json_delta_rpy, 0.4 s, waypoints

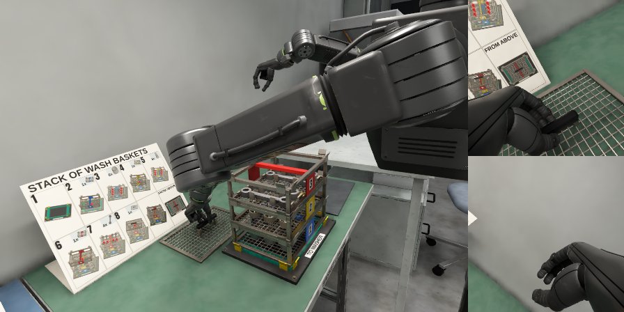R 564 -278 430, 37 0 -93, 93 0 37, 15, tips 13 26 105, 20 53 105, 5 53 105, -8 34 56, -18 33 50. L 599 43 39, -16 -28 -95, -99 -1 17, 12, tips 13 -25 104, 20 -50 106, 5 -50 106, -8 -34 56, -18 -33 50. Base. Camera 44 579 502, 59 -75 -31, -80 -59 -8

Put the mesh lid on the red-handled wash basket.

{"right": {"position": {"x": -0.5, "y": -0.6, "z": 0.1}, "rotation": {"roll": -0.1, "pitch": 0.0, "yaw": 0.1}, "thumb": {"thumb_x": -0.8, "thumb_y": -0.6, "thumb_z": 0.3}, "index": {"index_x": 0.7, "index_y": 0.0, "index_z": -0.6}, "middle": {"middle_x": 0.0, "middle_y": 0.2, "middle_z": 0.1}, "ring": {"ring_x": 0.0, "ring_y": 0.0, "ring_z": -0.5}, "little": {"little_x": -0.2, "little_y": 0.5, "little_z": -0.3}}, "left": {"position": {"x": 0.0, "y": 0.0, "z": 8.0}, "rotation": {"roll": 0.5, "pitch": 0.1, "yaw": -0.5}, "grip": 0.00, "thumb": {"thumb_x": 2.0, "thumb_y": -20.0, "thumb_z": -7.3}, "index": {"index_x": -2.2, "index_y": 11.3, "index_z": -4.1}, "middle": {"middle_x": -1.0, "middle_y": 9.1, "middle_z": -4.8}, "ring": {"ring_x": 0.0, "ring_y": 0.0, "ring_z": -3.3}, "little": {"little_x": 0.0, "little_y": 0.0, "little_z": -2.0}}, "base": {"forward": 0.1, "left": 0.3, "turn_left": 0.0}}
